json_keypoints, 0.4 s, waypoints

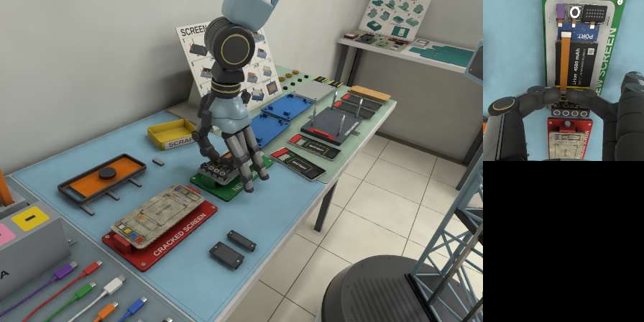R 701 -91 841, 1 -1 -100, -77 64 -1, 6, tips 0 -16 158, 30 107 171, 0 13 160, -30 105 171. Camera 740 554 1285, -12 -82 -56, -99 7 10
{"arm": {"points": [700.5, -90.2, 960.7, 711.2, -99.5, 840.9, 691.4, -83.2, 840.6], "thumb": [0.0, -16.0, 158.1], "index": [30.3, 107.1, 170.7], "middle": [0.0, 12.9, 160.0], "ring": [-30.3, 104.8, 170.6]}}

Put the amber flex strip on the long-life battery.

{"arm": {"points": [700.5, -90.7, 960.7, 711.9, -100.6, 840.9, 690.7, -83.2, 840.6], "thumb": [0.0, -17.0, 158.1], "index": [30.3, 108.1, 170.8], "middle": [0.0, 13.9, 160.0], "ring": [-30.3, 104.9, 170.6]}}
